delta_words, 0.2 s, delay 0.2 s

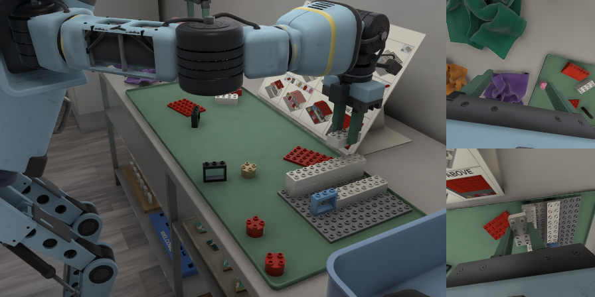R 246 394 750, 0 100 0, 53 0 -85, 30. L -82 328 1407, 0 100 0, 44 0 -90, 110. Base. Camera 490, 0 50 87, 100 0 0

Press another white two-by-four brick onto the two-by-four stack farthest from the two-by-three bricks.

R right 11 down 15 near 21 cw 5 close 30 L right 0 B500500500
